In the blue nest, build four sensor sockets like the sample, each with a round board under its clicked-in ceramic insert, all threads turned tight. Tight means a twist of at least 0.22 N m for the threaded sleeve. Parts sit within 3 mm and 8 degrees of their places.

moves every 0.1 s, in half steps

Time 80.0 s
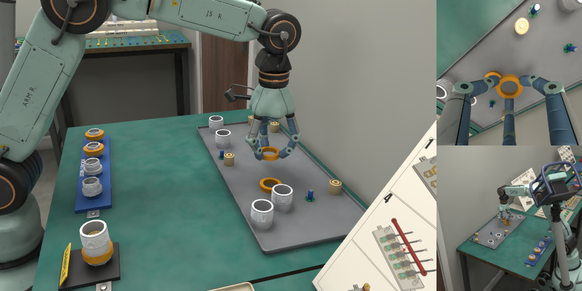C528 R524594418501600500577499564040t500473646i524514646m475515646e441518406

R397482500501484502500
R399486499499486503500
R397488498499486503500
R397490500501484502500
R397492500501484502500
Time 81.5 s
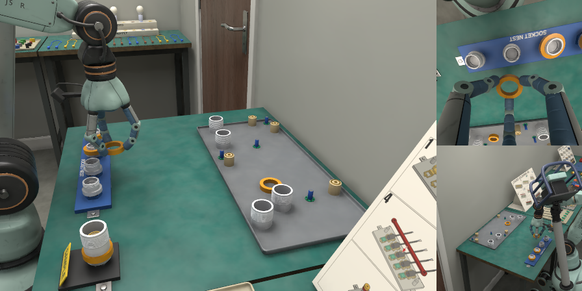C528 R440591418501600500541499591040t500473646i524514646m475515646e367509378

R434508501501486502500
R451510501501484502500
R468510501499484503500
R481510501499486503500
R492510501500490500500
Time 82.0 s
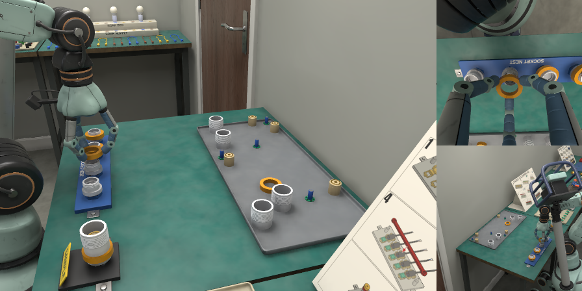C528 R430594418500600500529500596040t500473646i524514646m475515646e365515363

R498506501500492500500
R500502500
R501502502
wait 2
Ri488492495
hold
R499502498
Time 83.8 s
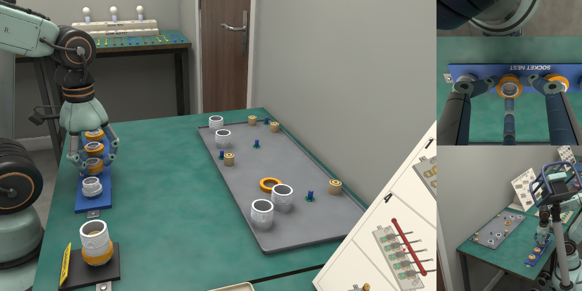C528 R429602418500600500526500597040t500473646i524514646m475515646e366513365

R500502500
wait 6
Rt500507497i492495497m508495497
R500498500t500502499i498499499m502499499
Rt500498500i501501500m499501500
R500496500t500496500i503502500m497502500
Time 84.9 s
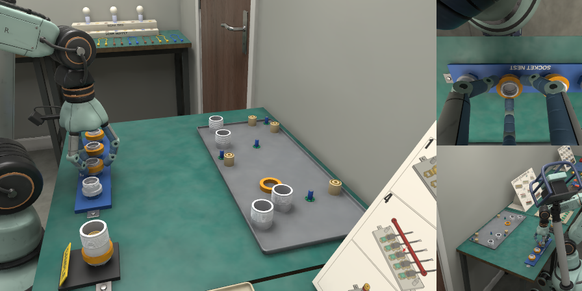C528 R429602418500600500526500597044t500471646i526515646m473516646e366513365

R500486500t500493500i506503500m494503500
R504476499t500490500i508505500m492505500
R525470497t500493500i506504500m495503500
R548466497500502500500
R577470494500504500500
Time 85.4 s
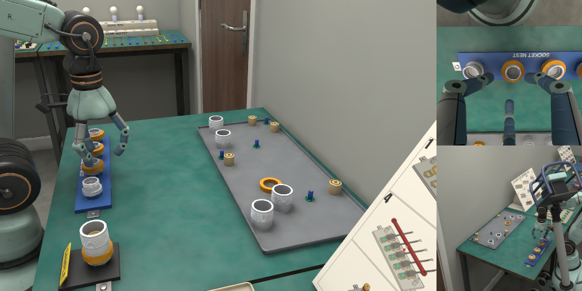C528 R437594417500600500527500596061t500461646i533520646m467520646e364512371

R598476489500504500500
R607484489500504500500
R611488488499504498500
R613492487499504498500
R611494488499504498500
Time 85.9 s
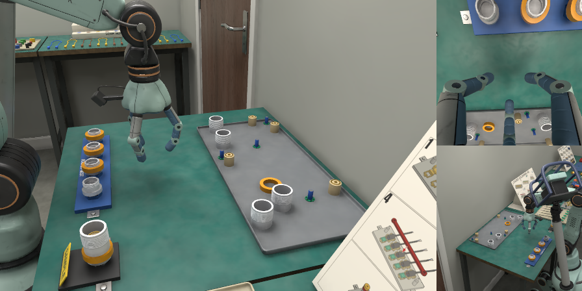C528 R466590414499600500531500595061t500461646i533520646m467520646e383504395

R611498488499504498500
R609500489501504497500
R610500491501504497500
R612502490499504498500
R612506490499504498500
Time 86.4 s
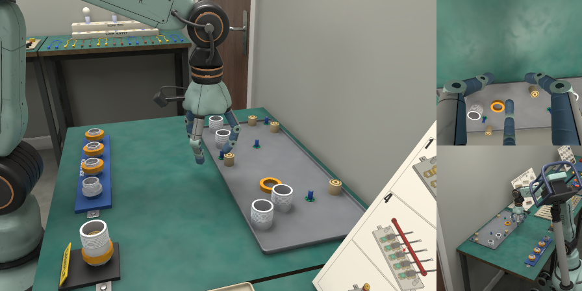C528 R497590410499600500534500594061t500461646i533520646m467520646e411505402

R612508490499504498500
R603510491499504498500
R597512491499504498500
R579512494499504498500
R562514496499504498500
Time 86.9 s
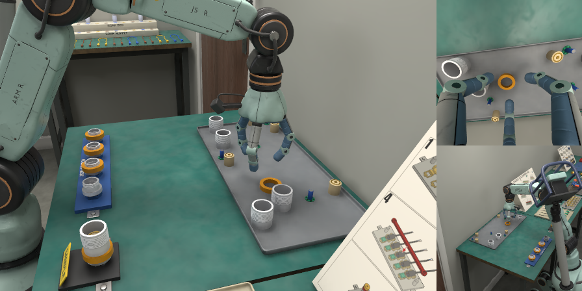C528 R522593408499600500538500593061t500461646i533520646m467520646e436514403

R542514497499504498500
R527514498501504497500
R515510499501504497500
R504510500
hold
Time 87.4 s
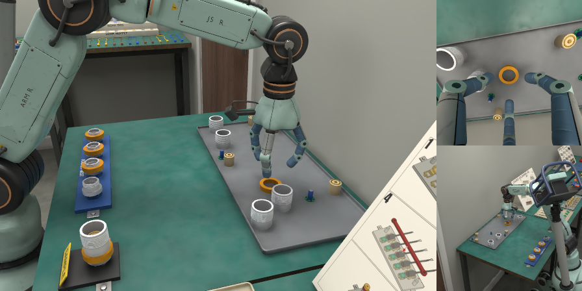C528 R527596407500600500540500591061t500461646i533520646m467520646e442518403

R500502500
hold
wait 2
R499508498
R499518498
R499528498500502500500
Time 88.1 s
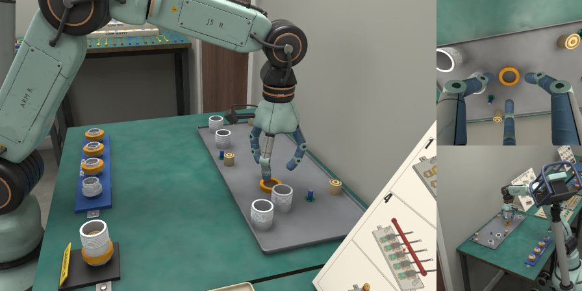C528 R527598407500600500540500591061t500461646i533520646m467520646e442518403

R499532498
R500534500
R500530500
R500524500
R500518500
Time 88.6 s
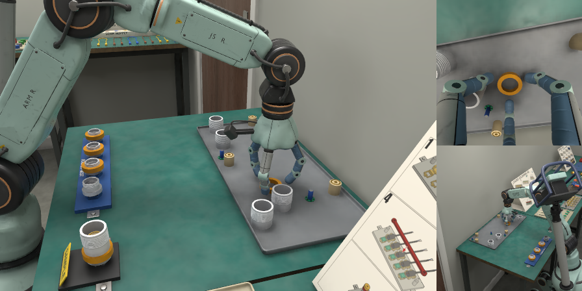C528 R527607407500600500541500591061t500461646i533520646m467520646e444519403

R500510500
R500506500
hold
hold
hold
Rt500504500i496497500m503498500
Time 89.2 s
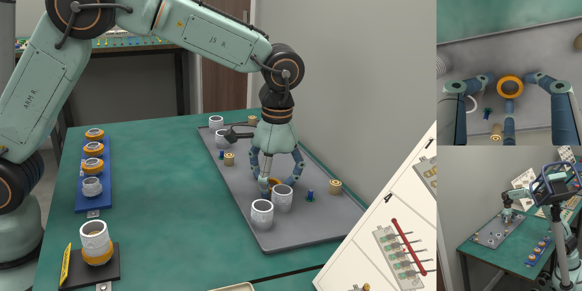C528 R527608407500600500541500591061t500461646i533520646m467520646e445519403

hold
Rt500504500
Rt500504500i496498500m503498500
Rt500504500i496498500m503498500
Rt500504500i496498500m503498500
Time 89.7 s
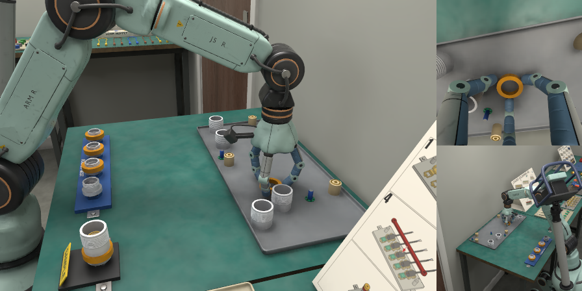C528 R527608407500600500541500591048t500468646i527516646m471517646e445519403

Rt500504500i496498500m503498500
Rt500504500i496498500m503498500
Rt500504500i496498500m503498500
Rt500501500i499499500m501499500
Rt500505498i493496497m507496498
Rt500509497i488493495m512493496
R500498500t500510496i487492494m514492495
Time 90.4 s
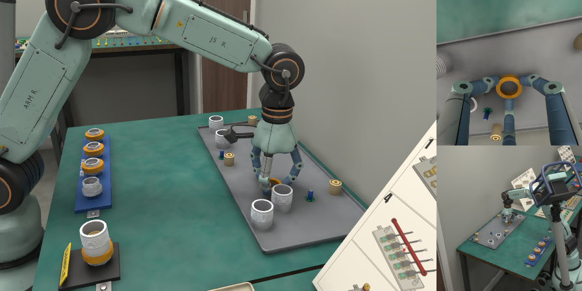C528 R527608407500600500541500591041t500472646i524514646m474515646e445519403

R500490500
R496478500m512493495
R489466500500498500500
R473458497500496500500
R451456495
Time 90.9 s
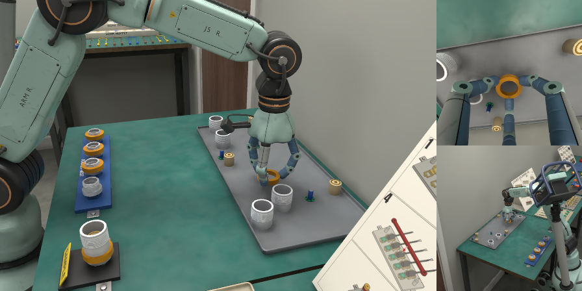C528 R524601407500600500540500592040t500472646i524514646m475515646e440517403

R427460493500496500500
R414466492
R407474490500496500500
R402480490
R400482491499496503500
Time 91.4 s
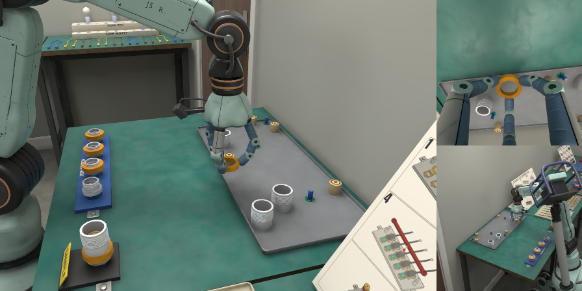C528 R501593404501600501537499593040t500472646i524514646m475515646e417507402

R400486491499496503500
R402490490501496502500
R400492489501496502500
R400494489
R400496491499496503500
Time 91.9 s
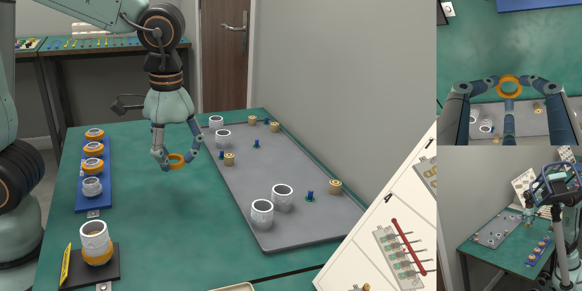C528 R473590402501600501534499594040t500472646i524514646m475515646e389504403

R400498491
R402500490501496502500
R405502491501496502500
R409506492499496503500
R420508492499496503500
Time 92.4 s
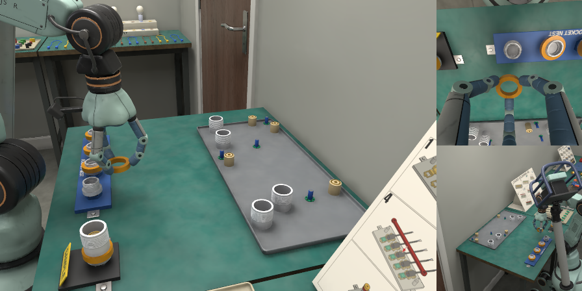C528 R446591399501600501530499595040t500472646i524514646m475515646e362509406

R438510494
R454512496501496502500
R471512496
R484512497500496500500
R493510498
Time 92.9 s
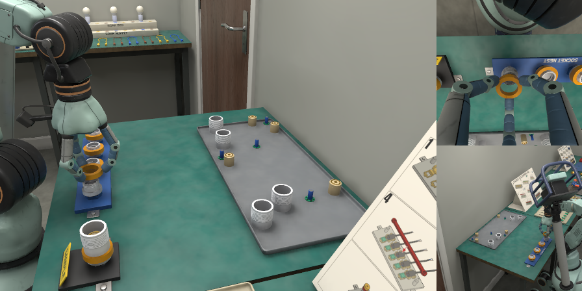C528 R435594398500600501527499596040t500472646i524514646m475515646e350515410

R497506499499498503500
hold
R500502500500500500500
hold
R500500500
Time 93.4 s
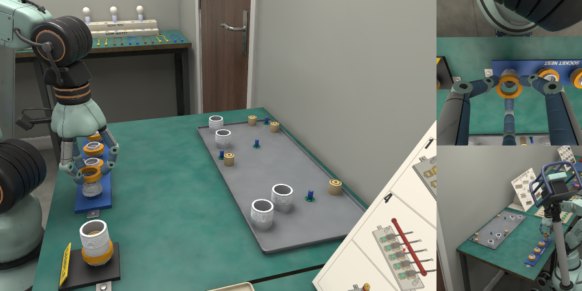C528 R434595398500600501526500596040t500472646i524514646m475515646e351515410

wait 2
R501504502
R499510503
R498518501
R498524501
R500522500
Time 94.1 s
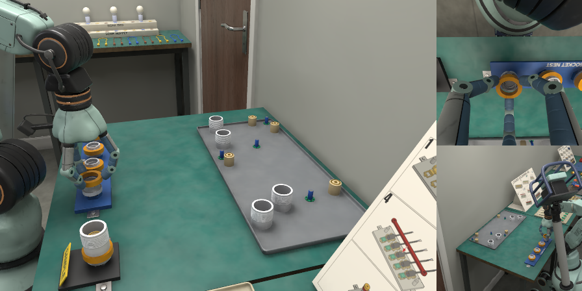C528 R434599398500600501526500596040t500472646i524514646m475515646e351514408

R500516500
R500512500
R500508500
R500506500
R500506500
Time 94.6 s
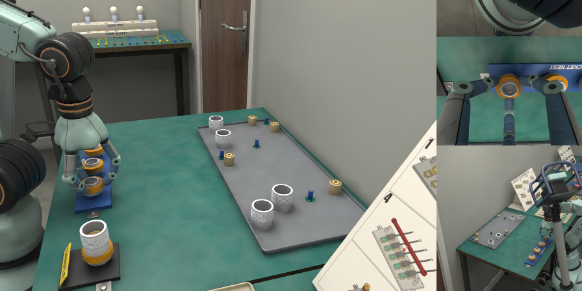C528 R434602398500600501526500597040t500472646i524514646m475515646e352514408

hold
hold
Rt500507498i491495497m509494497
R500498500t500502499i497498499m503498499
Rt500499500i501501500m499501500
R500496500t500497500i503502500m497502500
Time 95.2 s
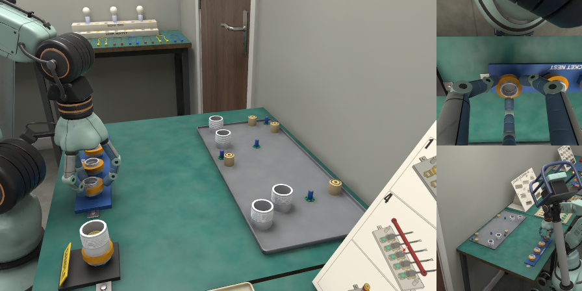C528 R434602398500600501526500597043t500471646i525514646m474515646e352514408

R500488500t500495500i504502500m496502500
R503478503t500493500i507504500m494503500
R519470512m496502500
R539466524
R564470538
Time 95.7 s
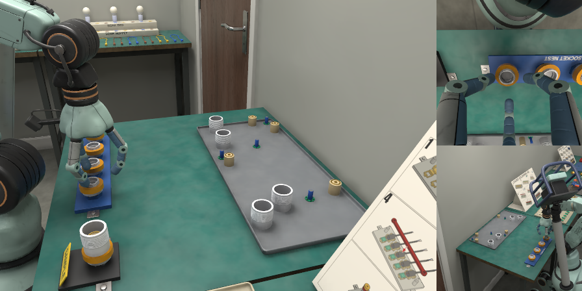C528 R439596401500600500526500596057t500463646i532518646m468518646e355512402

R579478549
R588484557
R590488556
R590490556
R592492557
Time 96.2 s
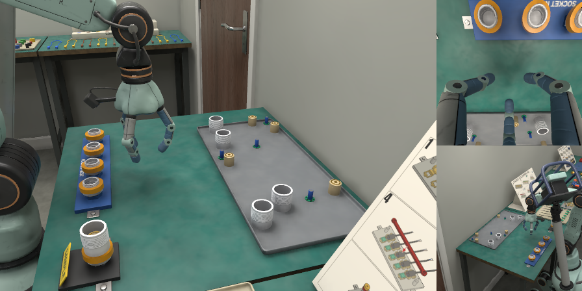C528 R462591415499600500526500596058t500463646i532519646m468518646e382504393

R590496556
R590498556
R590500556
R591500555
R591502555
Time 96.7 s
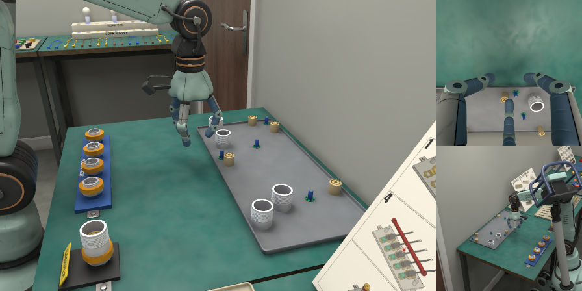C528 R487590431499600500526500596058t500463646i532519646m468518646e409505400

R593504555
R591506555
R591506553
R586508553
R580512549
